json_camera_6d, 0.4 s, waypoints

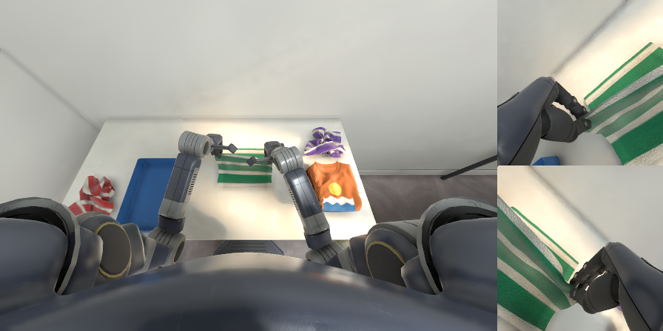R 83 -25 711, -1 44 90, -12 -89 43, 0, tips 15 35 124, 21 49 125, 4 49 126, -13 47 121, -28 49 109. L -126 -48 703, -1 51 86, -12 85 -51, 0, tips 18 -39 125, 21 -51 126, 9 -54 127, -13 -47 122, -27 -49 110. Base. Head 0 62. Camera 746, 0 -47 -88
{"right": {"position": [0.083, -0.025, 0.711], "rotation": [-0.993, 0.103, -0.057, -0.118, -0.893, 0.434], "gripper": 0.000, "thumb": [0.015, 0.035, 0.124], "index": [0.021, 0.049, 0.125], "middle": [0.004, 0.049, 0.126], "ring": [-0.013, 0.047, 0.121], "little": [-0.028, 0.049, 0.109]}, "left": {"position": [-0.126, -0.048, 0.703], "rotation": [0.993, 0.108, -0.055, -0.121, 0.852, -0.509], "gripper": 0.000, "thumb": [0.018, -0.039, 0.125], "index": [0.021, -0.051, 0.126], "middle": [0.009, -0.054, 0.127], "ring": [-0.013, -0.047, 0.122], "little": [-0.027, -0.049, 0.110]}, "base": [0.000, 0.000, 0.000], "head": [-0.001, 1.081]}

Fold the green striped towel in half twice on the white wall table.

{"right": {"position": [0.083, -0.036, 0.749], "rotation": [-0.995, 0.088, -0.048, -0.100, -0.874, 0.475], "gripper": 0.000, "thumb": [0.020, 0.072, 0.105], "index": [0.018, 0.027, 0.114], "middle": [0.005, 0.037, 0.119], "ring": [-0.013, 0.047, 0.122], "little": [-0.028, 0.049, 0.109]}, "left": {"position": [-0.127, -0.063, 0.747], "rotation": [0.995, 0.086, -0.045, -0.096, 0.802, -0.589], "gripper": 0.001, "thumb": [0.021, -0.078, 0.103], "index": [0.018, -0.027, 0.114], "middle": [0.005, -0.038, 0.119], "ring": [-0.013, -0.047, 0.122], "little": [-0.027, -0.049, 0.110]}, "base": [0.000, 0.000, 0.000], "head": [-0.001, 1.081]}
